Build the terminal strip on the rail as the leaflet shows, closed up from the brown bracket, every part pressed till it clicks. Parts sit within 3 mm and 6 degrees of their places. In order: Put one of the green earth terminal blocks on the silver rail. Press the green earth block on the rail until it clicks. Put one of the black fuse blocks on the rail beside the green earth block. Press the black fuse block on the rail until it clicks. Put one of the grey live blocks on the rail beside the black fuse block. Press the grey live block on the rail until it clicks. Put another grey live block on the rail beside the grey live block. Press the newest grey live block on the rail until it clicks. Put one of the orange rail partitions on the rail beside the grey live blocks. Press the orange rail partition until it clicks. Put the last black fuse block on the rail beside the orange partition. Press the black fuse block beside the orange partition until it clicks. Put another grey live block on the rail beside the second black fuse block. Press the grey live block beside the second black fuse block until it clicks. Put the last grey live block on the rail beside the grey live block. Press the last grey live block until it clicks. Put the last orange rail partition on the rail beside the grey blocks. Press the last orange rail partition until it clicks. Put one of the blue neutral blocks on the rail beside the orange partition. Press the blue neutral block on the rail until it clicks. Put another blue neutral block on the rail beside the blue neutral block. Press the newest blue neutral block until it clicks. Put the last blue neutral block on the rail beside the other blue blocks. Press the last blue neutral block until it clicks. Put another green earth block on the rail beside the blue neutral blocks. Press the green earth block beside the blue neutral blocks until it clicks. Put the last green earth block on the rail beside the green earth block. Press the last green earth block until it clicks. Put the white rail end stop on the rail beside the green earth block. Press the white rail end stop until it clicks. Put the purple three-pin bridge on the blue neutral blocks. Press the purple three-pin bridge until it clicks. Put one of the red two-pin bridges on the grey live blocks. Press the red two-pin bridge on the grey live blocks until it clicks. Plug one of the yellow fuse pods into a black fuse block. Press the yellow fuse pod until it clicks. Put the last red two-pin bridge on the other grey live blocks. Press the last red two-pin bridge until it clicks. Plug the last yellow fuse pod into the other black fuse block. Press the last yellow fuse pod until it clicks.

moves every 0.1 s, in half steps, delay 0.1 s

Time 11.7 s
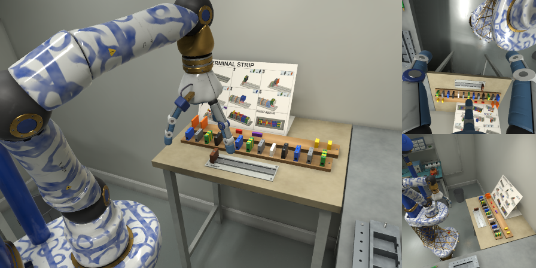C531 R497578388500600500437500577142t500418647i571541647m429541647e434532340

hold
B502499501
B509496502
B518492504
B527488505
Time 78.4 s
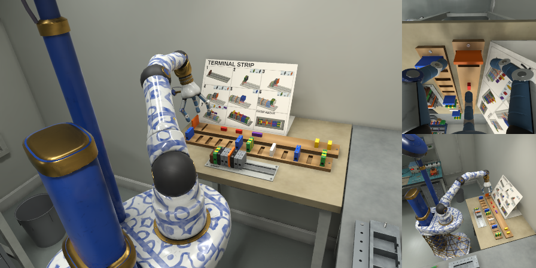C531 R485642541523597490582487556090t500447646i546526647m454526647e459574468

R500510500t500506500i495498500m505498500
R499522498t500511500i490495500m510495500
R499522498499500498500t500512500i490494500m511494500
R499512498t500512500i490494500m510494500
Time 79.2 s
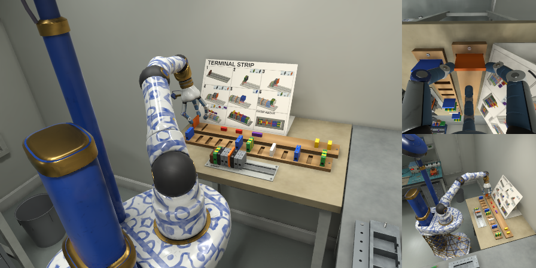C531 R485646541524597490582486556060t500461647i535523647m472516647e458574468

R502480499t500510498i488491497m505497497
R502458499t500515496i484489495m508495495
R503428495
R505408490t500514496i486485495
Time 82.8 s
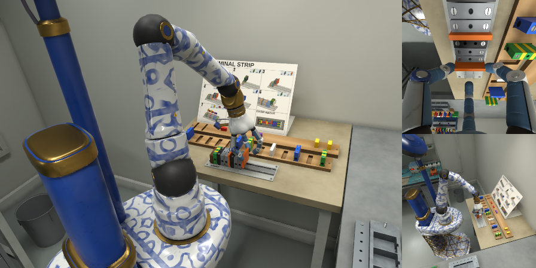C531 R532644463525596488581486557049t500462647i534522647m483510643e471532428

R500508500
hold
hold
R500498500t500511498i489490497
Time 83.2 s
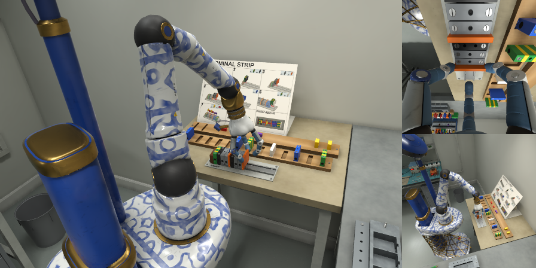C531 R532645463525596488581486557049t500462647i534522647m483510643e471532429

R500496500t500504499i497495499
Rt500499500i501500500
R500498500t500499500i502500500m499501500
Rt500498500i502500500m498501500
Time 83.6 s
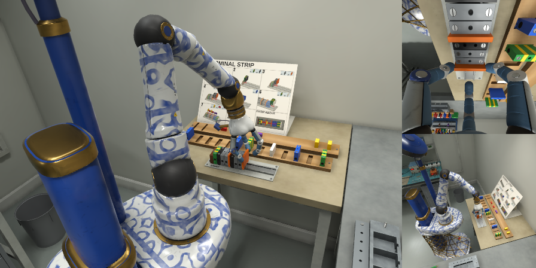C531 R532645463525596488581486557051t500461647i535523647m483510643e471532429

R500496500500498500500t500498500i502500500m497502500
R499484502504488507500t500495500i505502500m492505502
R498474509508478514500t500492500i507502500m483510503
R511474530511472518500t500495500i505501500m483510503
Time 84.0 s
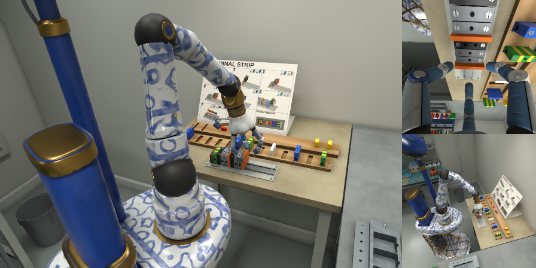C531 R532642464521598493577488563064t500456647i539525647m475515644e474530424

R523482550512468519500t500498500i502499500m487507502
R522496548512468521500t500501500i499498500m493504501
R514508535514470519500m496502501
R507522519510482512500i498499500
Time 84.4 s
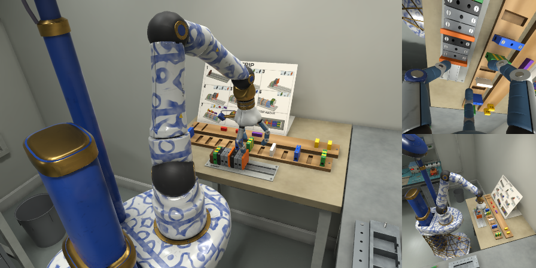C531 R535641473507600504562492578075t500454647i541523647m462522646e481531426

R502530506504492505500
R500528500
R500530500
hold
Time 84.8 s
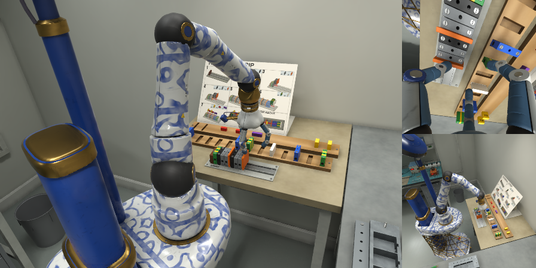C531 R535643473504600505559494581074t500456645i540523647m461523647e484532429

Rt500498502
R502526501
Rt500497503
R501520502506502492500t500494503i502501500m497502500
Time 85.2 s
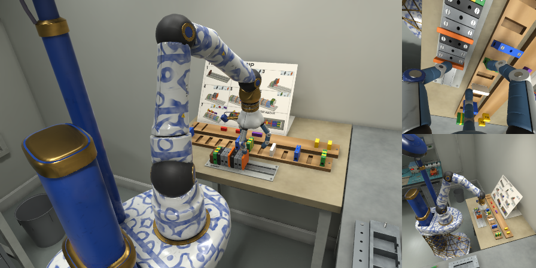C531 R535644473502600503559496581074t500456645i540523647m461523647e484533430

R499494504504508486500t500491503i503502500m496502500
R497468511502514479500t500490503
R488468537496520472500t500492502
R481488564492524471500t500500499e440522551
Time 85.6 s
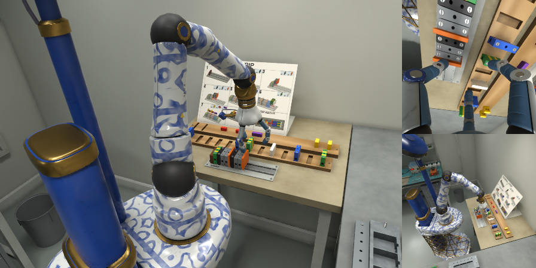C531 R535639475511599501564492576084t500447648i542525647m458524647e481532428

R481508580489526470500t500503499
R482514574489526470500
R484518552488526472500t500502499
R488520532488524474500
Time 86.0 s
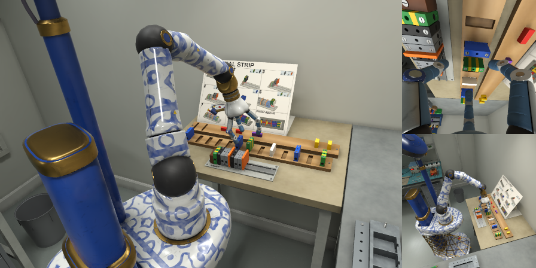C531 R531641490531594489575483564083t500449647i543525647m457525647e468540442

R494512516493516483500
R497504505498506492500
hold
hold
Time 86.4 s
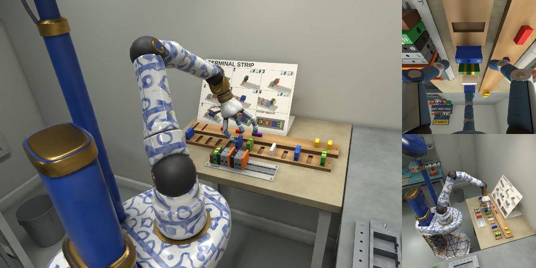C531 R530643493539590481579478557083t500450646i543525647m457525647e460548450

R500514500t500503500i498498500m502499500
R500526500499500498500t500508500i493496500m507496500
R500524500t500512500i490494500m510494500
R498514501t500512500i490494500m510494500
